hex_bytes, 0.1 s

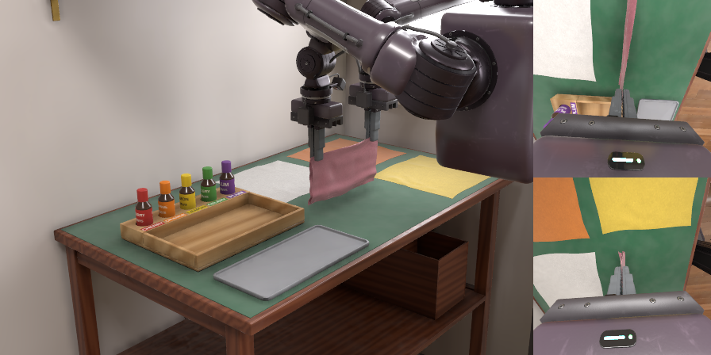R 241 466 1637, 0 100 0, 71 0 -70, 2. L 99 466 1493, 0 100 0, 72 0 -70, 2. Base. Camera 598, -1 33 95, 100 3 0

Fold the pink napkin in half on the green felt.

800800800800800800FFF800800800800800800FFF800800800
